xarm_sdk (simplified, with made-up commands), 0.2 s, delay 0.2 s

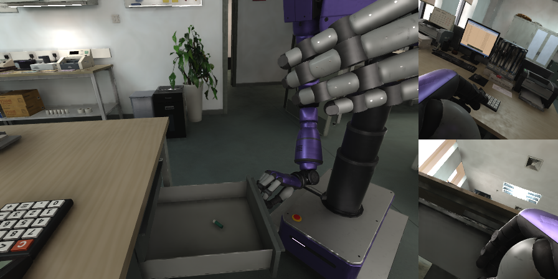R 460 -221 419, 84 -17 -51, 47 -24 85, 17, tips 26 60 218, 41 103 219, 11 103 219, -17 71 116, -38 68 104. L 729 31 1095, 6 -87 -49, -100 -3 -7, 168, tips 26 18 216, 37 -182 218, 7 -183 219, -22 -184 213, -49 -181 180. Camera 1131 188 1141, -59 -68 -44, -75 66 -3
right.set_servo_cartesian([460.4, -220.9, 418.8, 121.2, -6.8, 74.1])
right.set_gripper_position(84)
right.move_thumb(26.3, 60.3, 217.6)
right.move_index(41.3, 103.0, 219.5)
right.move_middle(10.7, 103.3, 218.9)
right.move_ring(-17.1, 70.6, 115.7)
right.move_little(-37.6, 68.4, 104.2)
left.set_servo_cartesian([729.0, 31.0, 1095.2, -171.8, -60.3, -95.5])
left.set_gripper_position(850)
left.move_thumb(26.3, 18.5, 216.2)
left.move_index(36.9, -182.3, 218.3)
left.move_middle(7.0, -182.9, 219.3)
left.move_ring(-21.9, -183.9, 212.8)
left.move_little(-49.1, -180.7, 180.0)

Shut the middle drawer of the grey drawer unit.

right.set_servo_cartesian([520.0, -265.8, 418.9, 121.3, -6.8, 74.1])
right.move_thumb(26.3, 60.4, 217.6)
right.move_index(41.3, 103.5, 219.7)
right.move_middle(10.7, 103.4, 219.0)
right.move_ring(-17.2, 70.7, 115.2)
right.move_little(-37.5, 69.3, 104.0)
left.set_servo_cartesian([729.0, 30.8, 1095.2, -171.7, -60.3, -95.7])
